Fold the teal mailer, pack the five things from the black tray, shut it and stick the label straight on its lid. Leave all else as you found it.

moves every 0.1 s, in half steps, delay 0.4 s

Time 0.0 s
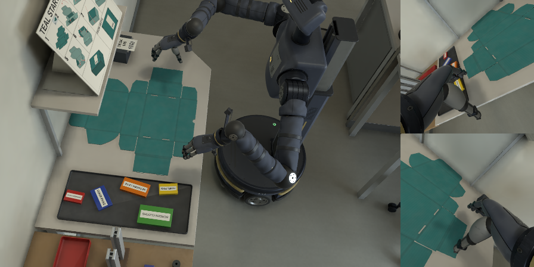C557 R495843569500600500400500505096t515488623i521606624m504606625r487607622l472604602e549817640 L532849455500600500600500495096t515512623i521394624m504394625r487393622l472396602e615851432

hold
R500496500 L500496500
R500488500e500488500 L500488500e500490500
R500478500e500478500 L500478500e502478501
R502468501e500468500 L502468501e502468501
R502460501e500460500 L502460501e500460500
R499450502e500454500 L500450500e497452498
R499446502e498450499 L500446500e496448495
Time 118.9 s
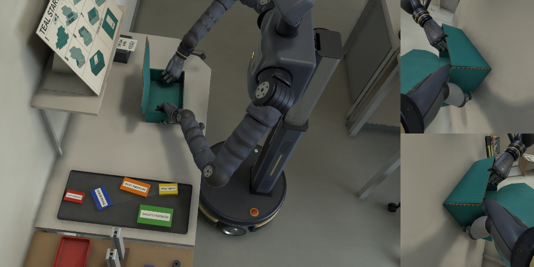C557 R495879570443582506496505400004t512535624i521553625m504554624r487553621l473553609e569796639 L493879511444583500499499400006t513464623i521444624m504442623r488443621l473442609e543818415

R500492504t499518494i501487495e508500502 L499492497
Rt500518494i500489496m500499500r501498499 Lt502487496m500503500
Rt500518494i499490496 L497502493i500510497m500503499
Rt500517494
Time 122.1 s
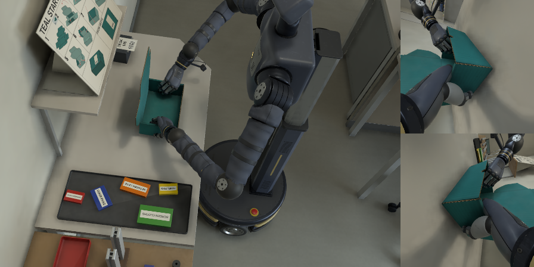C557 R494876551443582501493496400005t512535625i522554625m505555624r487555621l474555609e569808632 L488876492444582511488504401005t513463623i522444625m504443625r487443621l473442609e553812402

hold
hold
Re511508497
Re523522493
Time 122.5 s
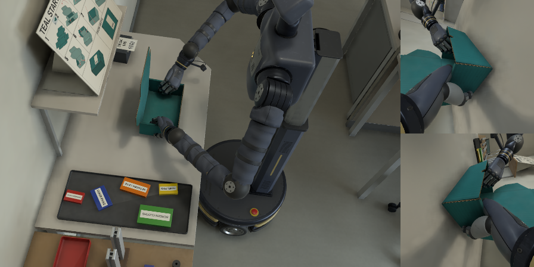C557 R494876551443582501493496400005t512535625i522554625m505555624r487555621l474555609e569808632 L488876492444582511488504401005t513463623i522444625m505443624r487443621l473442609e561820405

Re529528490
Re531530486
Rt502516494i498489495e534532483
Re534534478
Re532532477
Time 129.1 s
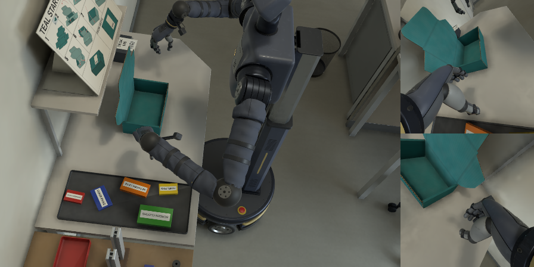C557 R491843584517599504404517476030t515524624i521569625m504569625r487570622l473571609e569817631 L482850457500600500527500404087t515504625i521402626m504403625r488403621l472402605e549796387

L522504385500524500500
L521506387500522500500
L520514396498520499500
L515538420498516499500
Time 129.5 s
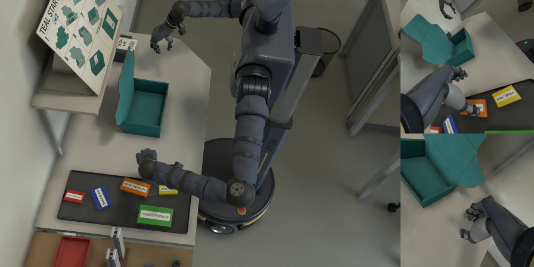C557 R491844585517599504404517476030t515524624i521569625m504569625r487570622l473571609e569817631 L486851432500600500511500401087t515505625i521402626m504402625r488402621l472402605e556780380

L511558451498510499500
L506542478
L503516495498502499500
L501502503
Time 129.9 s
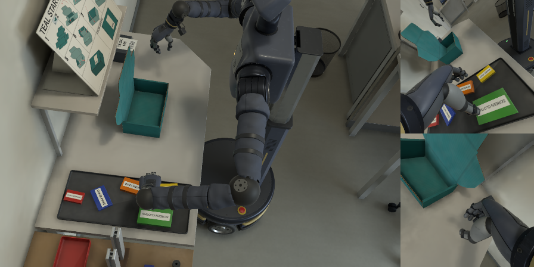C557 R491844585517599504404517476030t515524624i521569625m504569625r487570622l473571609e569817631 L491853407500600500494500400087t515505625i521402626m504402625r488402621l472402605e557773379

R502500501
L500504500t500498500i500501500m500501500r500501500l500501501
L505530496t500496500i500502500
L509554493t500499500i500501500
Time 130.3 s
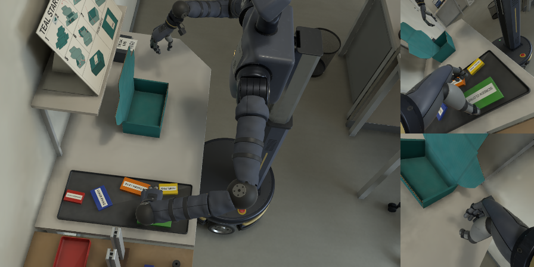C557 R491844584517598504404517476030t515524624i521569625m504569625r487570622l473571609e569817631 L492861400500600500490500401087t515505625i521402626m504402625r488402621l472402605e557782381

L508558498t500496500i500502500m500502500
L505554499500502500500t499501500i500500499m500501500
L503550499i500499500
L500542500i500499500
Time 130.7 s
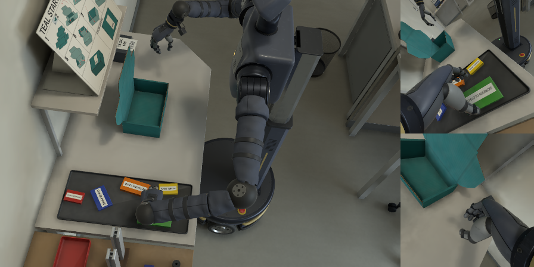C557 R491844584517599504404517476030t515524624i521569625m504569625r487570622l473571609e569817631 L493864400500600500489500401084t516502625i521403626m504403625r488402621l472402606e557784381

L500524500
hold
L501508498t500499500
hold
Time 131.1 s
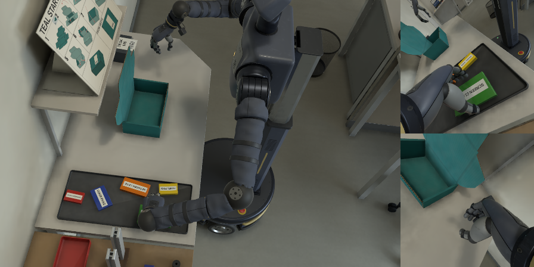C557 R491844584517599504404517476030t515524624i521569625m504569625r487570622l473571609e569817631 L494876399500600500489500401083t515502625i521404625m504404625r488403621l472403606e556794385

hold
L501506503t500498499
L500506507
hold
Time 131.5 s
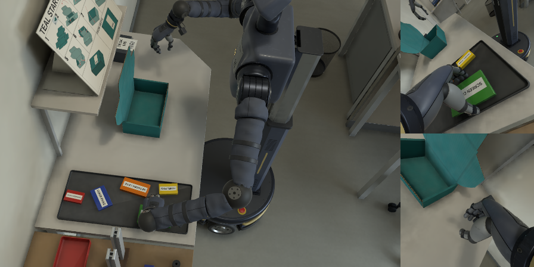C557 R491844585517599504404517476030t515524624i521569625m504569625r487570622l473571609e569817631 L494878399500600499489499401085t515504625i521404625m504404625r488403621l472403606e556796386

hold
Lt499496501
Lt499495501
Lt499490501i500504500m500504500r500504500l500501501
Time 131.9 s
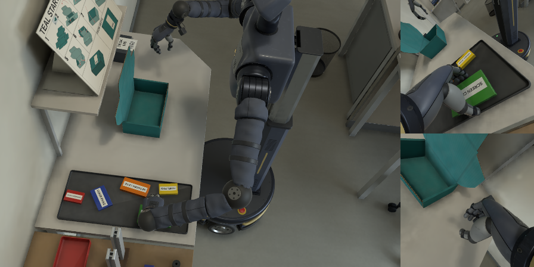C557 R491844585517599504404517476030t515524624i521569625m504569625r487570622l473571609e569817631 L493878400500600499489499401087t516506623i521404625m504404625r488403621l472403606e556796386

Lt499491501i500505500m500505500r500505500l500502501
Li500505500m500505500r500505500l500503501
Lt499492501i500505500m500505500r500505500l500505502
Li500505500m500505500r500505500
Li500505500m500505500r500505500l500508502
Li500505500m500505500r500505500
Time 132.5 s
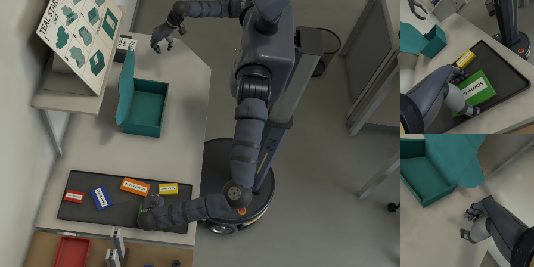C557 R491844584517599504404517476030t515524624i521569625m504569625r487570622l473571609e569817631 L493878400500600498489498401082t516504624i521407625m504407625r488406621l472404607e556796386

Li500505500m500505500r500505500l500505500
Li500505500m500505500r500505500l500504500
Lt500494501i500501500m499500500r500506500l500504500
Lt500486502i500503500m500501500
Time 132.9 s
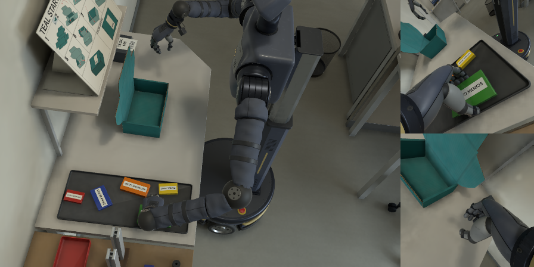C557 R491844584517599504404517476030t515524624i521569625m504569625r487570622l473571609e569817631 L493878400500600498489498401076t515504624i521413625m504413625r488412621l472410609e556796386

Lt500479501i500506499m500502499r500501500
L502498501t500476501i500508500m500504499r500501500
L502462501r500502500
L499418502t500480500i500509499m500505499
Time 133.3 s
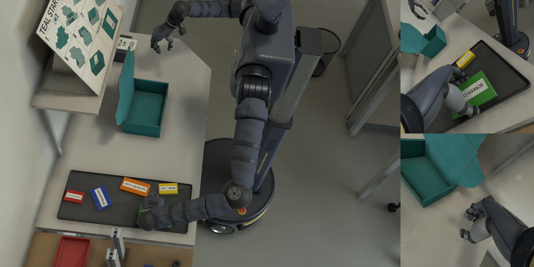C557 R491844585517599504404517476030t515524624i521569625m504569625r487570622l473571609e569817631 L493878400500600499489499401073t516504624i521417625m504416626r488418622l472418610e556796386

L499394509i500511499m500506499e508410467
L498398527
L491424562t499481500
L486456594
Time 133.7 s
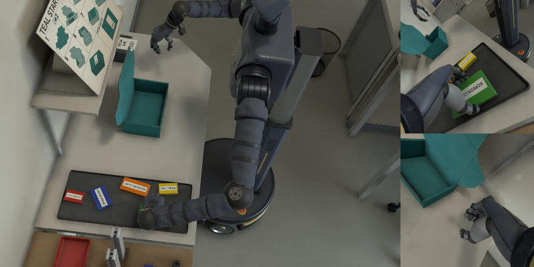C557 R491844584517598504404517476030t515524624i521569625m504569625r487570622l473571609e569817631 L493873400500600499489499401069t516500625i521416626m504416625r488416622l472419610e557793385

L483480611
L483494618
L483500623
L481500622
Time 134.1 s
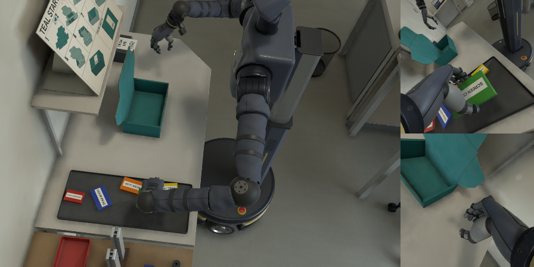C557 R491844584517599504404517476030t515524624i521569625m504569625r487570622l473571609e569817631 L492854410500600499488499401069t516500624i521416625m504416625r488416622l472419610e557776379

L481498622
L481498622
L484500621
L484500621
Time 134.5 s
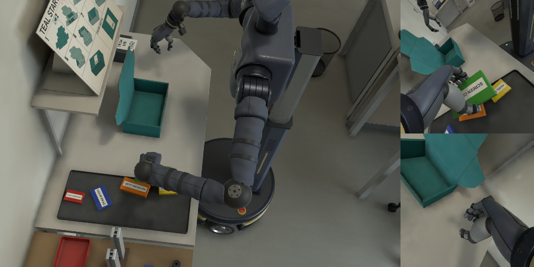C557 R491843584517599504404517476030t515524624i521569625m504569625r487570622l473571609e569817631 L489852436501600500488500401069t516500624i521416625m504416625r488416622l472419610e554787383

L484498621
L482498620
L482500620
L484500621
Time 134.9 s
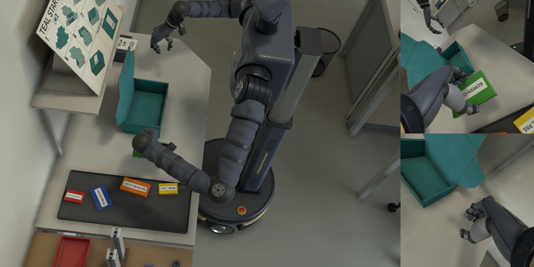C557 R491844584517599504404517476030t515524624i521569625m504569625r487570622l473571609e569817631 L485852463501600500489500401069t516500624i521416625m504416625r488416622l472419610e544803393

L484498621
L482498620
L482500620
L484500621
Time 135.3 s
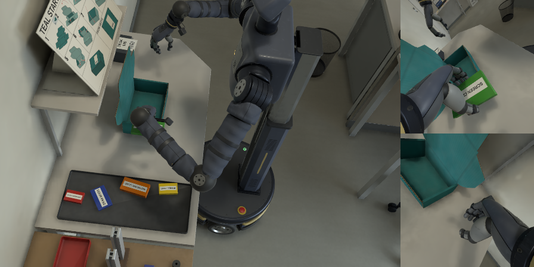C557 R491844584517599504404517476030t515524624i521569625m504569625r487570622l473571609e569817631 L481852489501600500488500401069t516500624i521416625m504416625r488416622l472419610e531815409

L484498621
L485498612
L491498569
Lt498481501i500510500m500506500
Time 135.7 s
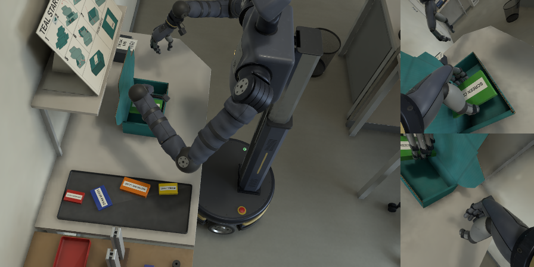C557 R491844584517599504404517476030t515524624i521569625m504569625r487570622l473571609e569817631 L477852516501600500488500401069t516500624i521416625m504416625r488416622l472419610e519820429

L499500497
hold
L501506498
L505538503
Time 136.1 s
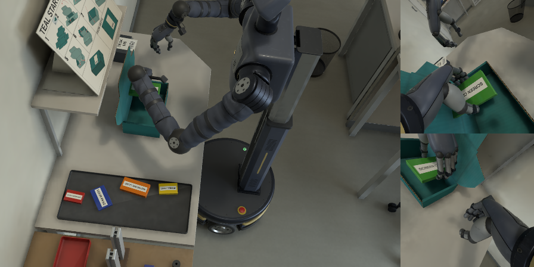C557 R491844585517599504404517476030t515524624i521569625m504569625r487570622l473571609e569817631 L475852535501600499488499401069t516500624i521416625m504416625r488416622l472419610e511821448

L509574508
L509592505
L504592500
L501576498
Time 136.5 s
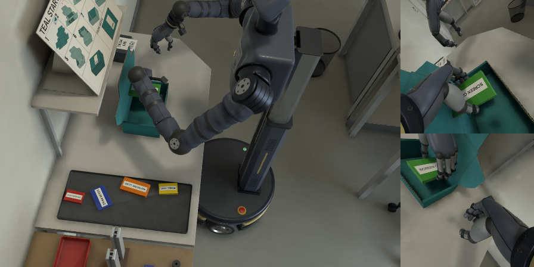C557 R491844584517599504404517476030t515524624i521569625m504569625r487570622l473571609e569817631 L475854535500600500489500401069t514501624i521416626m504416626r488416622l472419610e512821448

L500552500t500481500
L500526500
hold
hold
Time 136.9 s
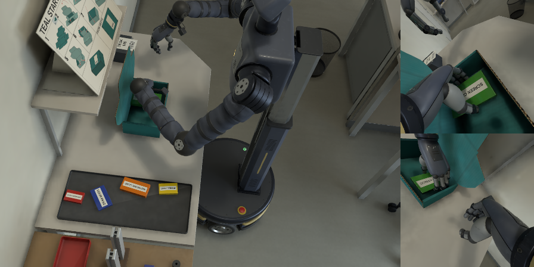C557 R491844584517599504404517476030t515524624i521569625m504569625r487570622l473571609e569817631 L476873536501600500488500401069t514501625i521416626m504416626r488416622l472419610e517826449

L500500500t500486501i500507500m500504500r500502500
L500500500t500495501i500502500m500501500r500501500
Lt500501500i500499500m500499500r500499500l500499500
Lt500502500i500498500m500498500r500498500l500497500
Lt500502500i500497500m500497500r500496500l500496500
Lt500503500i500496500m500496500r500495500l500495500
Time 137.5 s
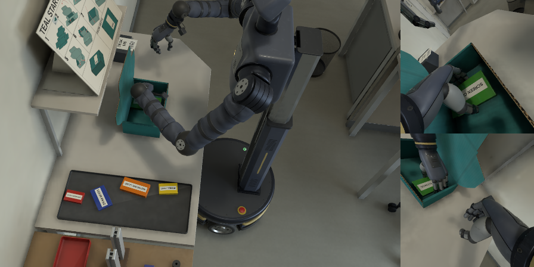C557 R491844584517599504404517476030t515524624i521569625m504569625r487570622l473571609e569817631 L476878536500600500489500401069t515501624i521416626m504416626r488416622l472419610e518827451

Lt500507499i500487500m500484499r500487500l500486496
Lt500504500m500483499r500488500l500487496
Lt500500501m500485498l500490496
Lm500496500
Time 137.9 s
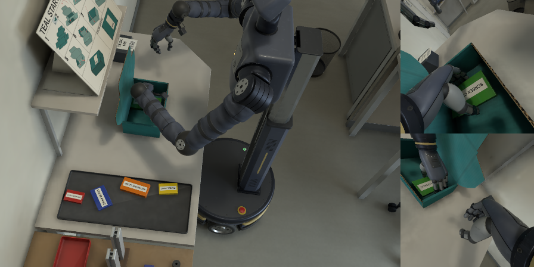C557 R491844584517599504404517476030t515524624i521569625m504569625r487570622l473571609e569817631 L476878536500600500489500401075t515504624i521413626m504413626r488413622l472415610e519827451

Lm500501500
L500498500
L500490500t500499500m500503500
L500458496m500503500
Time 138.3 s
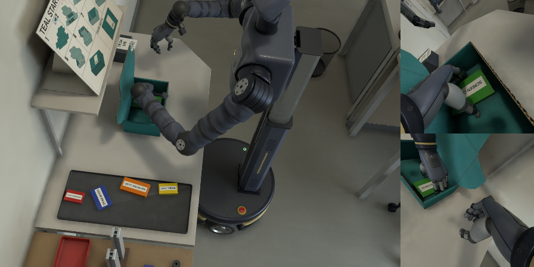C557 R491844584517599504404517476030t515524624i521569625m504569625r487570622l473571609e569817631 L476878536500600500489500401095t514508624i521401626m504396625r488401622l472401605e519827450

L499424490
L497408482500498500500
L500408472498494499500
L508426444498480499500
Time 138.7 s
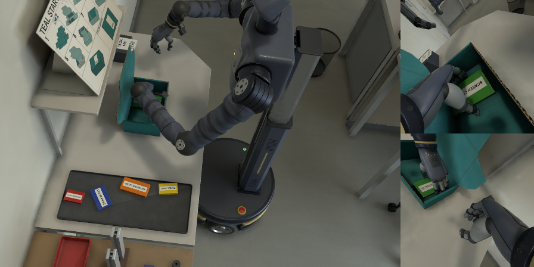C557 R491844584517599504404517476030t515524624i521569625m504569625r487570622l473571609e569817631 L476876536500600500489500401091t515506625i521401626m504399625r488400622l472400605e518827450

L519452416500464500500
L527478395501452498500
L531494386501444498500
L532500384500442500500
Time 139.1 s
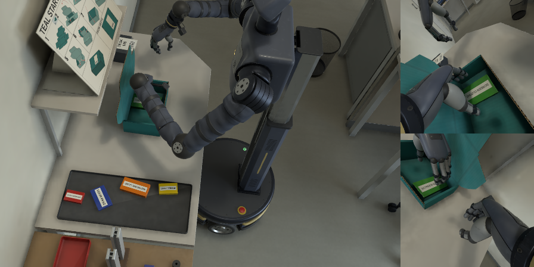C557 R491844585517599504404517476030t515524624i521569625m504569625r487570622l473571609e569817631 L476857531500600500493500400090t515505625i521401626m504401625r488400622l472400605e515823445

L532502387498442499500e601490409
L532502387498442499500e603482417
L532502387498442499500
L531502386498442499500
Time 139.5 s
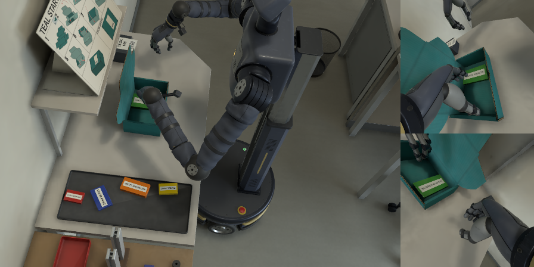C557 R491844584517599504404517476030t515524624i521569625m504569625r487570622l473571609e569817631 L482852507500600501530501405090t515505625i521401626m504401625r488400622l472400605e528824424

L529502385500442500500
L521502382500442500500e595444445
L514502378498444499500e589446460
L512504374498444499500e588450473
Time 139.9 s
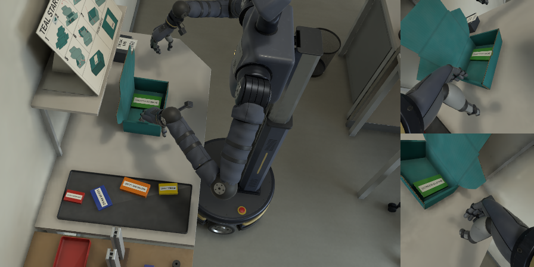C557 R491844584517599504404517476030t515524624i521569625m504569625r487570622l473571609e569817631 L489852483500600500568500427090t515505625i521401626m504401625r488400622l472400605e550819404

L514504374498444499500e590460489
L524506377498446499500e597478509
L533514389497448498500
L538538425497460498500
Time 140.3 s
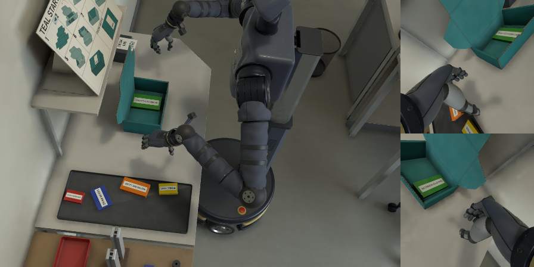C557 R491844584517599504404517476030t515524624i521569625m504569625r487570622l473571609e569817631 L493852457500600501593501462090t515506625i521401626m504401625r488400622l472400605e571807391

L535558460498476499500
L521544484498488499500
hold
hold
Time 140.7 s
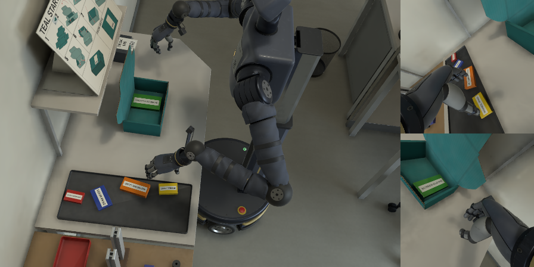C557 R491844584517599504404517476030t515524624i521569625m504569625r487570622l473571609e569817631 L498854433500600501600500500090t515506625i521401626m504401625r488400622l472400605e591801392

hold
L502530501t500498500i500502500m500503500r500502500l500502501
L502560504t500497500i500501500m500502500
L502564504t500498499i500502499m500502500
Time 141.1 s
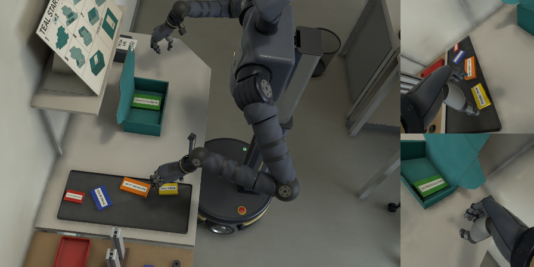C557 R491844584517599504404517476030t515524624i521569625m504569625r487570622l473571609e569817631 L502861430500600501600500508090t515506625i521401626m504401625r488400622l472400605e600805398

L502556501t500496500i500502500m500502500
L502552501t500490501i500506501m500504500
L502544501t500501500i500499500m500500501
L500526500m500499500
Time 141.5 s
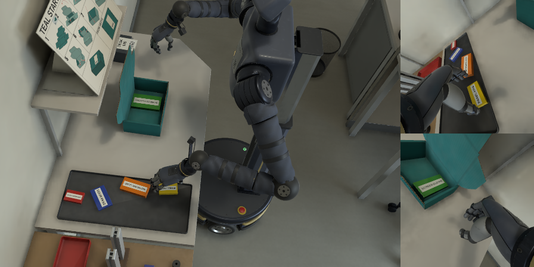C557 R491844584517599504404517476030t515524624i521569625m504569625r487570622l473571609e569817631 L502869430500600500600500508086t515503625i521402626m504403625r488402622l472402606e600807400

L500508500i500497499
L502502501500498500500m500498500
L500502500m500498500
hold
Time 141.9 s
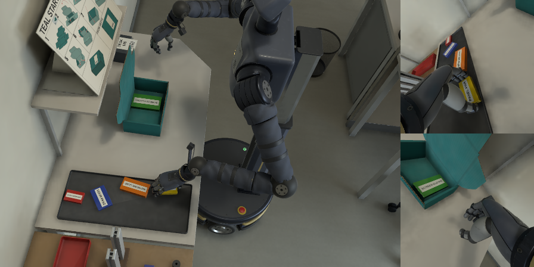C557 R491844584517599504404517476030t515524624i521569625m504569625r487570622l473571609e569817631 L502879430500600500600500508079t515499625i521405626m504405625r488402622l472402606e600812404

Lt500496500i500505500m500504500r500503500l500503501
Lt500495500i500506500m500505500r500504500l500504502
Lt500495500i500506500m500506500r500504500l500503501
Lt500495500i500506500m500506500r500504500l500505502
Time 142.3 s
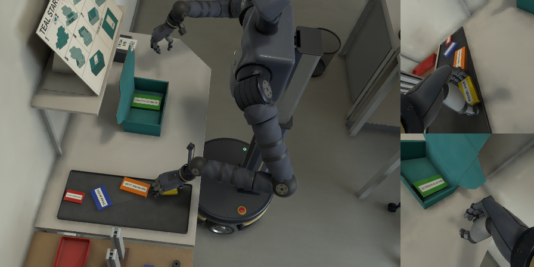C557 R491844584517599504404517476030t515524624i521569625m504569625r487570622l473571609e569817631 L502879430499600500600500509084t515503624i521403625m504404625r488402622l472402606e601813406

Lt500495500i500506500m500505501r500504500l500503501
Lt501500500i500501500m500505501r500504500l500509502
Lt500498500i500502500m500501500r500507500l500506501
Lt500491501i500505501m500502500r500507500
Lt500483500i500509500m500503500r500502500
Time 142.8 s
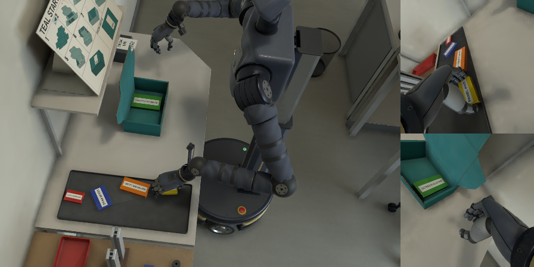C557 R491844584517599504404517476030t515524624i521569625m504569625r487570622l473571609e569817631 L502879430500600500600500509074t515498624i521410625m504409625r488407622l472407608e601813406

Lt500479500i500510500m500504500r500501500
L503494499m500505500
L501460498i500511500
L497418501t500482499e494464466
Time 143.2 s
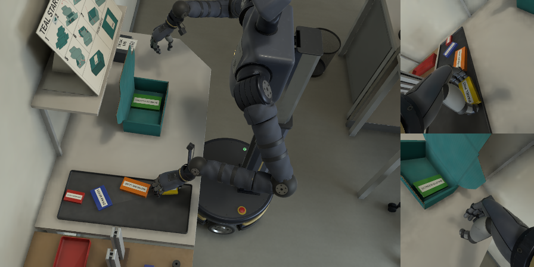C557 R491844584517599504404517476030t515524624i521569625m504569625r487570622l473571609e569817631 L502879430500600500600500509073t515498624i521411625m504410625r488412622l473415609e601813406

L497400505
L491402515500502500500
L461422535500504500500
L430446559500504500500
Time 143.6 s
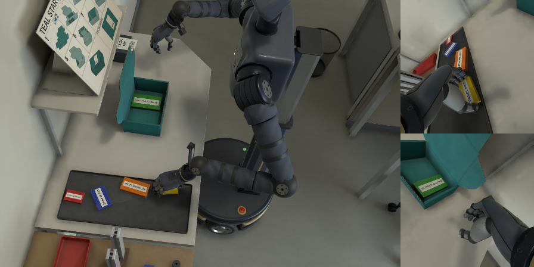C557 R491844584517599504404517476030t515524624i521569625m504569625r487570622l473571609e569817631 L503876430500600500600500509070t515496625i521411625m504411625r488411622l472415609e601811404

L432472587498506499500
L450492612500508500500
L471498623500508500500
L486498622500508500500
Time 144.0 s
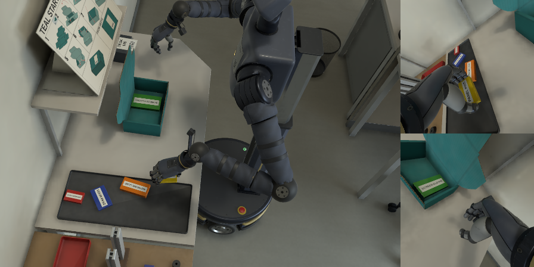C557 R491843584517599504404517476030t515524624i521569625m504569625r487570622l473571609e569817631 L499856434500600501600500508070t515496624i521411625m504411625r488411622l472415609e595807397

L486498617502508501500
L480500612503508499500
L471500608503508499500
L463500609500506500500
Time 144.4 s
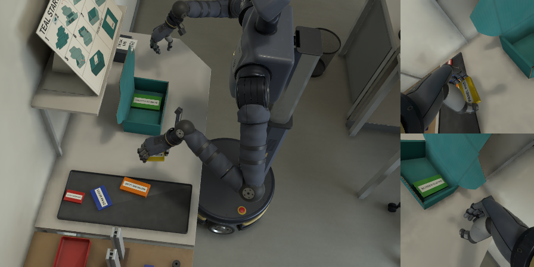C557 R491844584517598504404517476030t515524624i521569625m504569625r487570622l473571609e569817631 L488853456500600500600500503070t515496624i521411625m504411625r488411622l472415609e572822405

L461498609500506500500
L460498611502508501500
L461500609502508501500e437506586
L463500601500506500500e435494571
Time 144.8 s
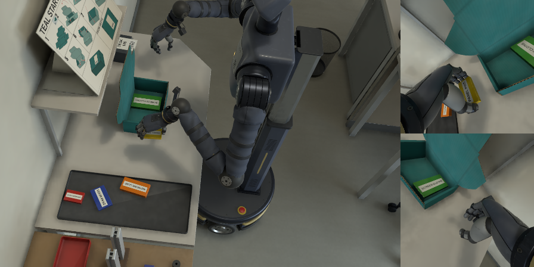C557 R491844584517599504404517476030t515524624i521569625m504569625r487570622l473571609e569817631 L483852481500600500600500497070t515496624i521411625m504411625r488411622l472415609e557834424

L478498561500504500500e457490537
L493498519502502501500
hold
Lt499482500
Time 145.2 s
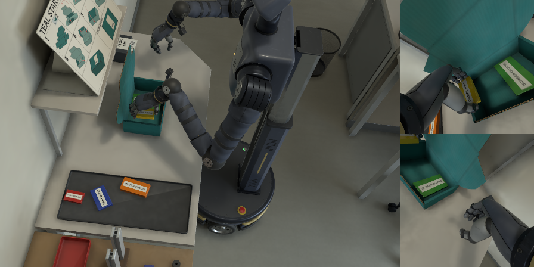C557 R491844584517599504404517476030t515524624i521569625m504569625r487570622l473571609e569817631 L474852506500600500600500491070t515496624i521411625m504411625r488411622l472415609e543838445

hold
hold
L498542499
L500586500
